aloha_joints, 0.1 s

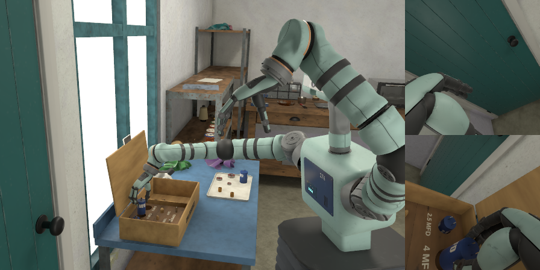R joints 66 55 -43 62 101 -68 2, 668 -315 110, 0 0 -100, 87 49 0, 27, tips 12 19 104, 18 58 105, 3 58 105. L joints 141 80 -78 81 145 -126 78, 465 290 568, 0 0 -100, -100 0 0, 81, tips 13 10 103, 18 -89 104, 3 -90 105. Torso joints 221. Base. Camera 683 955 758, -19 -94 -28, -98 19 3
[2.455, 1.389, -1.363, 1.409, 2.535, -2.200, 1.364, 1.00, 0.013, 0.010, 0.103, 0.018, -0.089, 0.104, 0.003, -0.090, 0.105, 1.149, 0.964, -0.757, 1.085, 1.767, -1.191, 0.036, 0.33, 0.012, 0.019, 0.104, 0.018, 0.058, 0.105, 0.003, 0.058, 0.105, 0.221, 0.000, 0.000, 0.000]

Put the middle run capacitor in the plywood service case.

[2.455, 1.389, -1.363, 1.410, 2.535, -2.200, 1.364, 1.00, 0.013, 0.010, 0.103, 0.018, -0.089, 0.104, 0.003, -0.090, 0.105, 1.145, 0.963, -0.757, 1.089, 1.763, -1.187, 0.037, 0.15, 0.013, 0.033, 0.101, 0.017, 0.049, 0.103, 0.004, 0.053, 0.103, 0.221, 0.000, 0.000, 0.000]
